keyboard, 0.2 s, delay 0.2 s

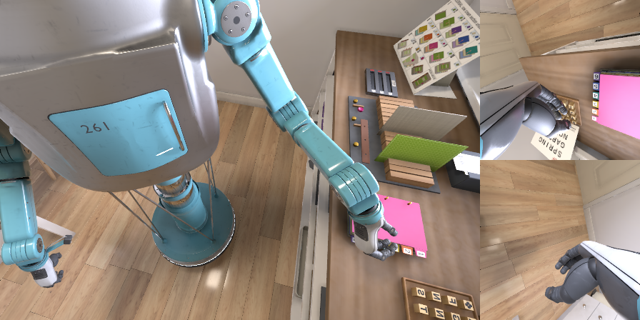R -632 845 116, -37 84 41, 7 46 -88, 40, tips 15 19 125, 21 74 125, 4 75 126. L 359 548 134, 90 44 2, 28 -62 73, 12, tips 15 -33 124, 21 -60 125, 4 -60 125. Base. Camera 1464, 0 84 55, 100 0 0

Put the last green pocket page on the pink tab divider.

L> d10 r19 s4 k7 e1 j3 x1
